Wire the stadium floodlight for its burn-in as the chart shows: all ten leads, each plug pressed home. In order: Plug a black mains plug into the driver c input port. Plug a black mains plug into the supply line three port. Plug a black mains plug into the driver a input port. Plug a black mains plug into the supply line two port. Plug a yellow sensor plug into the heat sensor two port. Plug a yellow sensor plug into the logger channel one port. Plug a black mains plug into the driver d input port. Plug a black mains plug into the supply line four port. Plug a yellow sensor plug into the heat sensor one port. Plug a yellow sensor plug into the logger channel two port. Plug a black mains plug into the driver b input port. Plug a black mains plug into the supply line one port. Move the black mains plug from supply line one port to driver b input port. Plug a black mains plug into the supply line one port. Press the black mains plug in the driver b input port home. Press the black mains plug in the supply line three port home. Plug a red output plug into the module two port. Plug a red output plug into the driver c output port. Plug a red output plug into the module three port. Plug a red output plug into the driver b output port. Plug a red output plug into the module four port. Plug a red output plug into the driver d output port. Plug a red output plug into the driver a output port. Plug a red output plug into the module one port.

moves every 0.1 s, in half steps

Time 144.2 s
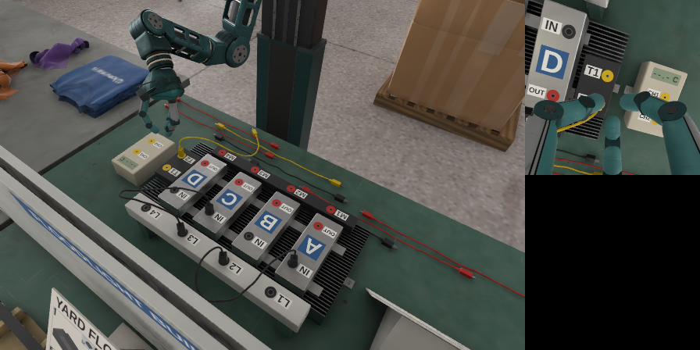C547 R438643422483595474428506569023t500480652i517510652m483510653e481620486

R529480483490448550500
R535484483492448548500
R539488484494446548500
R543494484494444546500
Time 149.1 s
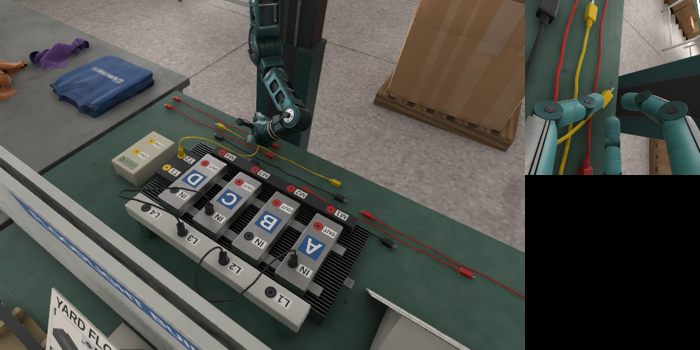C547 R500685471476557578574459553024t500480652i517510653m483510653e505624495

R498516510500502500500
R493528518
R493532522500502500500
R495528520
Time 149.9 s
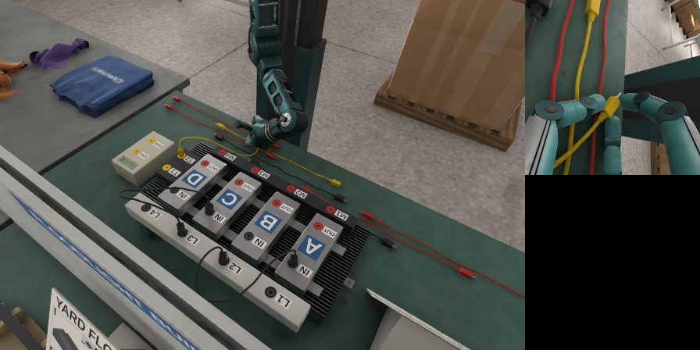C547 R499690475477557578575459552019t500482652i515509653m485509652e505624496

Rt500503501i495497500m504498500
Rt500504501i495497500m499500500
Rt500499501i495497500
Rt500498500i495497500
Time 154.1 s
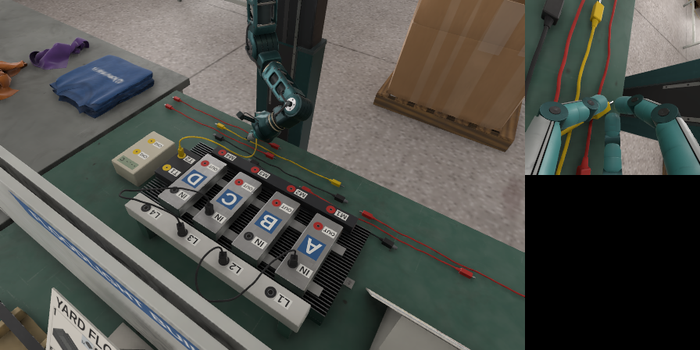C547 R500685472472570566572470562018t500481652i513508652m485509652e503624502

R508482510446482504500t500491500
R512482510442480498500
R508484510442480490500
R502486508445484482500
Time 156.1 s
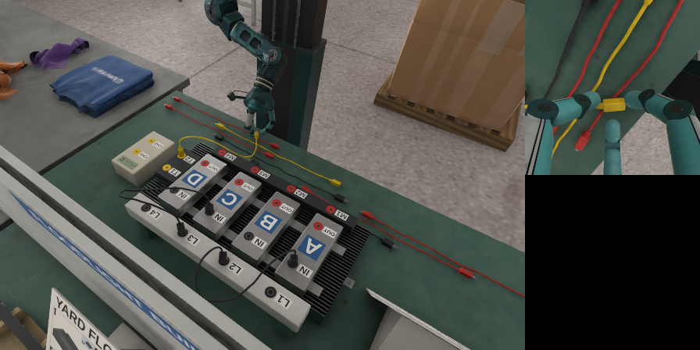C547 R499687473492599492554511583032t500475652i521512653m479512653e469611537

R498516502490494492500
R498516502490494492500
R498514500492496492500
R496512502494496494500
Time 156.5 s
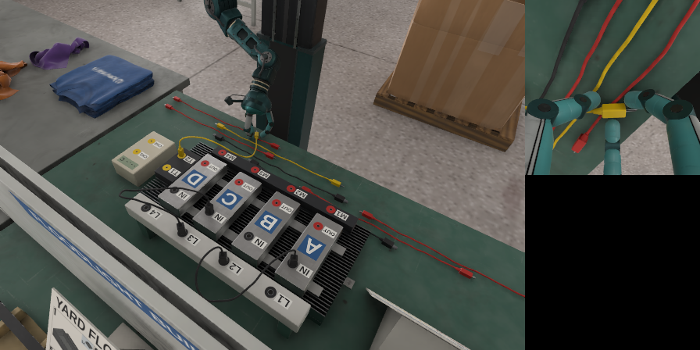C547 R498690473499599486552513585032t500475652i521512653m479512653e469608541

R500506502
R500502502498498498500
hold
Rt500503500i498499500m503498500
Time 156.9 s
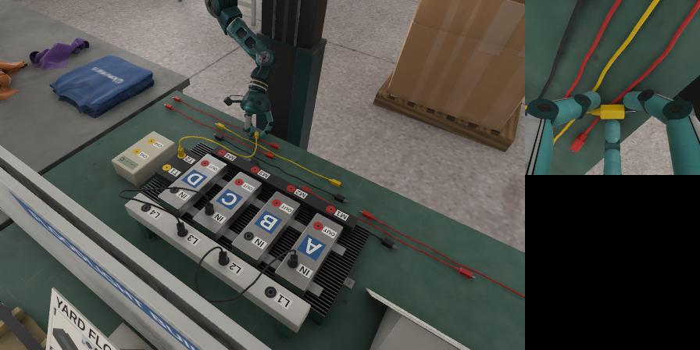C547 R498691474500599485551513585032t500475652i520512652m479512653e469607543

Rt500505500i496498500m505497500
Rt500505500
Rt500505500i496498500m505497500
Rt500505500i496498500m505497500
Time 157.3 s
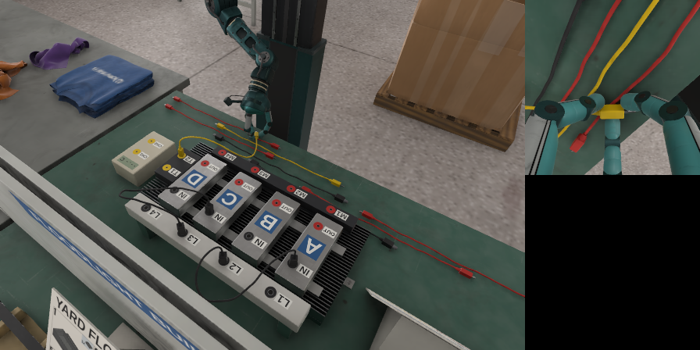C547 R498691474500599485551513585021t500481653i517510652m484509653e469607543

Rt500505500i496498500m505497500
Rt500501500i499500500m502499499
Rt500504498i494497497m508495495
Rt500507496i489494494m513492492
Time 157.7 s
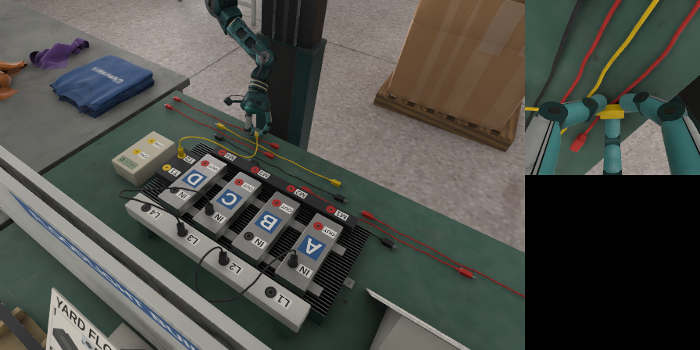C547 R498691474500599485551513585017t500484652i515509652m485509653e469607543

Rt500510495i487493493m515491491
R500498500t500508496
R500482500t500505497
R500466500t500503499i492496497m512493495
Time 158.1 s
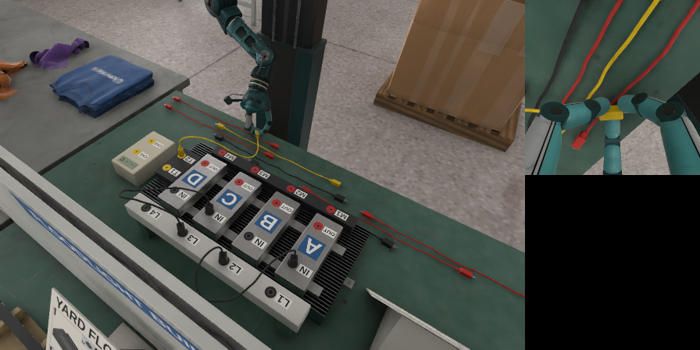C547 R498688473500599485551513585014t500488650i514508651m485509653e469607543

R500472500
Rm512493494
Ri492496496
hold
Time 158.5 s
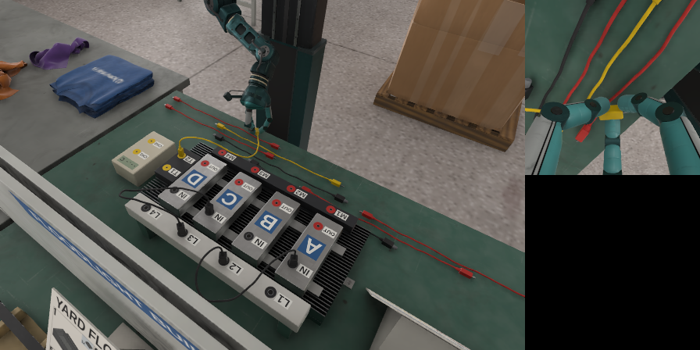C547 R498686474500599485551513585014t500488651i514508652m485509653e468606544

R500496496498504500500
R499486480492518500500
R500472458484534501500
R500462440476548499500
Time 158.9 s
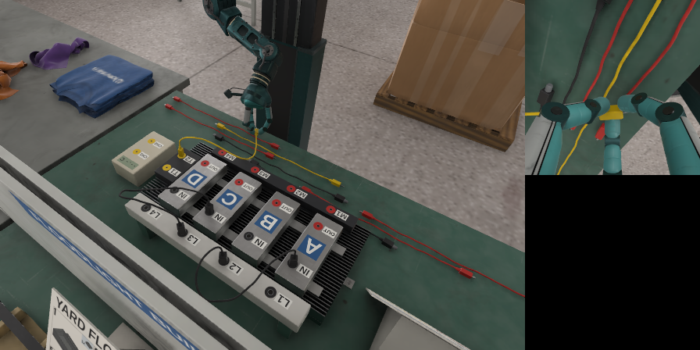C547 R498682468497597477564520574014t500488651i514508652m485509653e468608541

R501456430468558497500
R501454428462562495500t500505497i490494494m514492492
R501452428458560494500t500506497i489494494m515491492
R499454430454558492500i488493493m516491491
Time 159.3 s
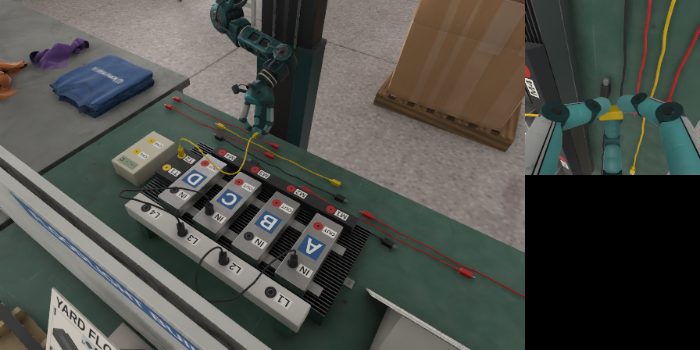C547 R498672452487588455589531534013t500488650i513508651m485509653e474615531

R495454432452558490500
R491452436450556488500
R484450437450554488500i489494494
R476448441449552486500
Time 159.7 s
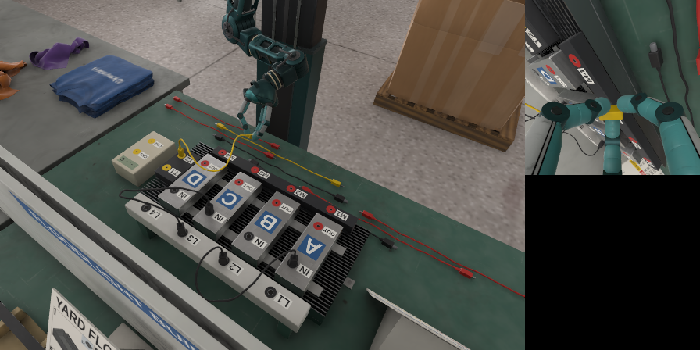C547 R495661438472570434596525485013t500488650i513508651m485509653e484620524

R470448447449552486500
R460450454449552484500t500504498i491495495m514492492
R452450460449552484500t500503499i492496496m513493494
R443454470449552482500t500502499i493496496m512493494
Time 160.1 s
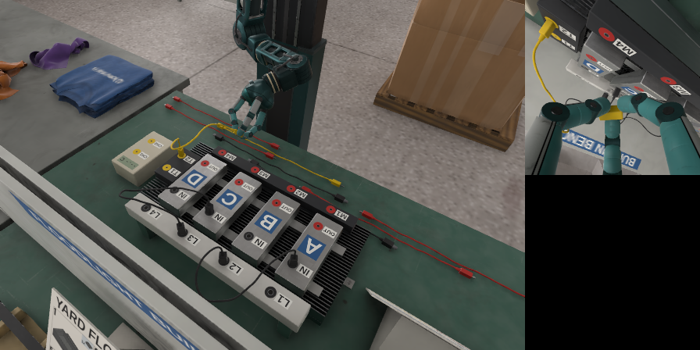C547 R486650429453548426584501446014t500488651i513508651m485509653e492623518

R435456477451552482500
R426462489451554480500
R422466499451554480500t500504498i491495496m514492493
R419472513453554478500t500505498i490495495m515491492
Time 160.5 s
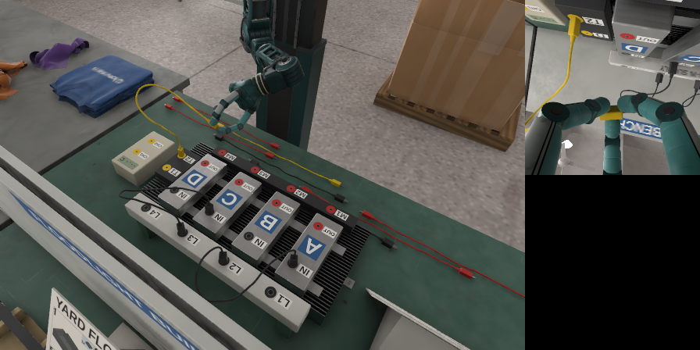C547 R470642427431532435556466424014t500488650i513508651m485509653e498624514

R417476523455554478500t500506497i489494494m516491491
R417484533455554476500i489494494
R418490541455556476500i489494494m517491491
R424498549457556474500i489494494
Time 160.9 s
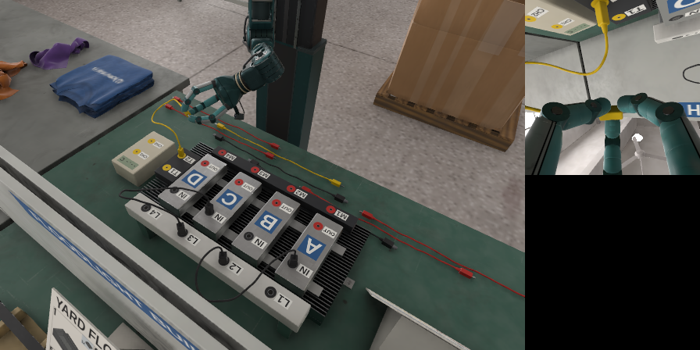C547 R452639435414528456517435426013t500489650i513508651m485509653e501624512

R428502555457556474500
R436508562459556474500
R441514564459556474500
R447518564459556474500t500504498i491495495m514492492
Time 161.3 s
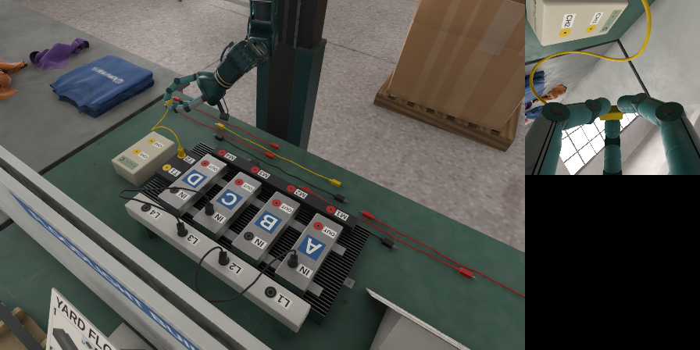C547 R438642448408536483477416451013t500489650i513508651m485509653e504624511

R453522564459558474500t500503498i492496496m513493493
R461526565461558472500t500504498i491496495m514492492
R466530563461556472500t500503498i492496496m513493493
R470534559461556472500t500502499i493497497m513493494
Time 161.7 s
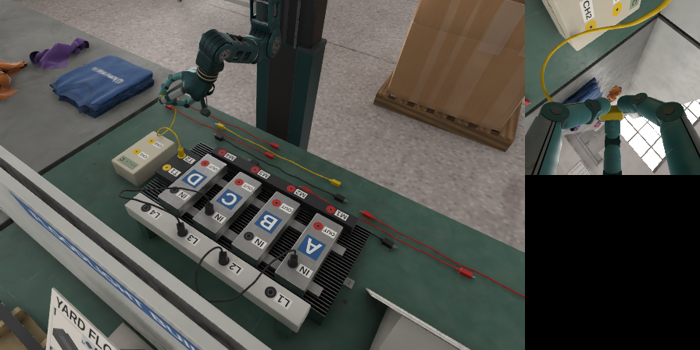C547 R430648462415552508447415491013t500488650i513508651m485509653e505624508

R476534553465554473500i493497497
R487522534477534481500t500504499i491496496m514492493
R495508514t500503499i492497497m513493494
R500502502
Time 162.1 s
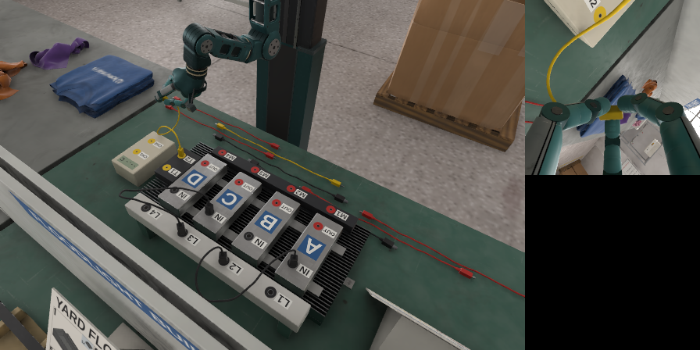C547 R428652468424563516439422515014t500488651i514508652m484509653e504624506

hold
R498502502498504498500i492497496
R491518520486524487500
R483536537473544477500
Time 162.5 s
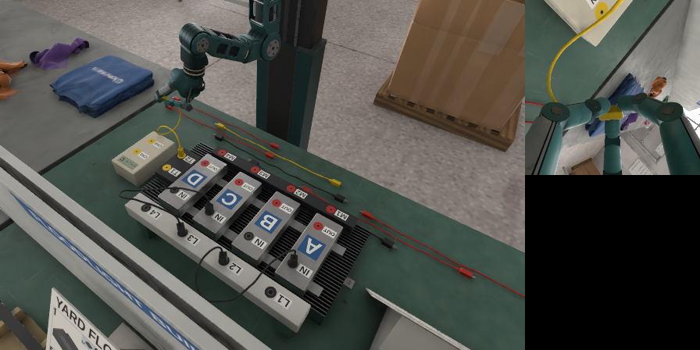C547 R427655471430568520437427526014t500488651i513508652m484509653e504624505

R478546545463554471500
R476548545461556470500i492497496m513493493
R476550543463558469500i492497496
R478554541463558469500i492497496m514493493
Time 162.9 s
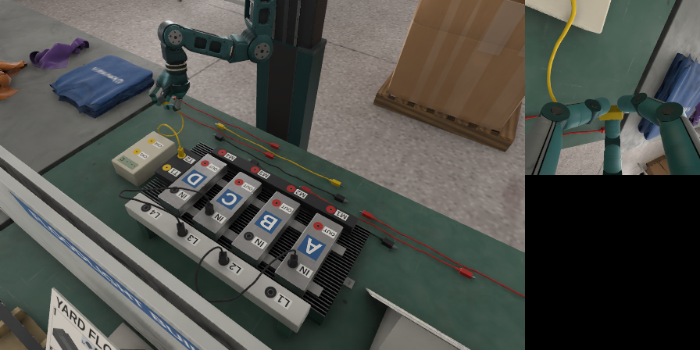C547 R423666480457587523443454568014t500488651i513508651m484509653e498624502

R478556541463556469500i492497496m513493493
R478558539465556469500t500504498i491496496m514492493
R479558537467556469500t500505498i490496495m516491492
R483560533467554471500t500506497i488495494m517491491
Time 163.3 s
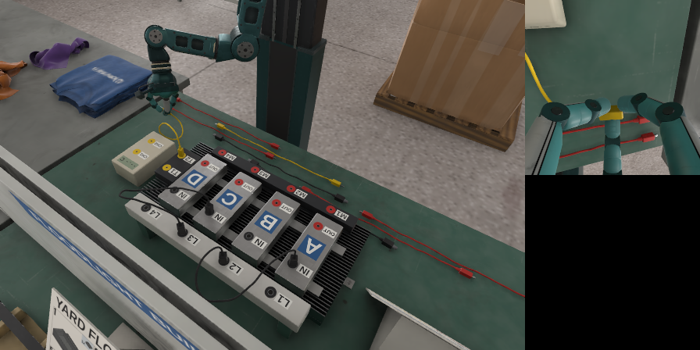C547 R419678488486598511469485594013t500488650i513508651m485509653e489623502

R489556528473546475500i488495494
R495552520481536481500i488495494
R500546512488522488500i488495494
R500540506494510496500t500504498i491496496m513493494
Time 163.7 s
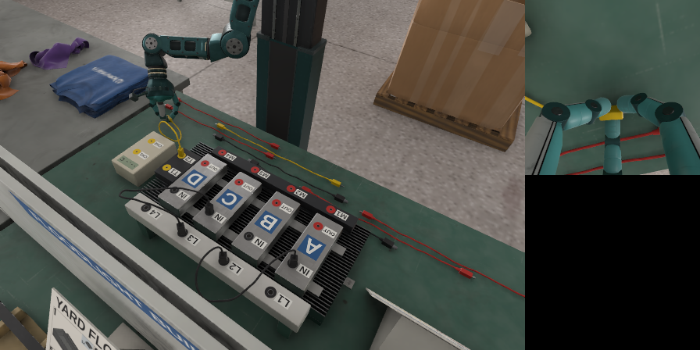C547 R419689491500600500491500600013t500489650i513508651m484509653e482622505

R500524502500504500500t500501499i497499499m504498498
Rt500499500i501500500m499500500
Rt500499500i501501500
Rt500498500i502501500m499501500
